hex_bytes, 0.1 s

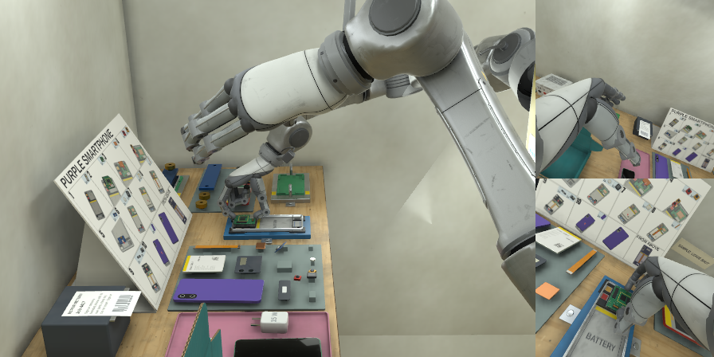R -79 626 1360, -4 99 -13, -100 -3 4, 25, tips 15 21 122, 17 76 124, 7 48 69, -11 46 62. L -38 211 721, -33 62 71, 89 -5 46, 104, tips 9 10 133, 25 -112 135, 7 -113 135, -11 -113 131. Base. Camera 653, -1 36 93, 100 4 0

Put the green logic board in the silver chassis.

800800800800800800E72800800800800800800800800800800800800800800800800800800000800800800800800800800800800800800800800800800
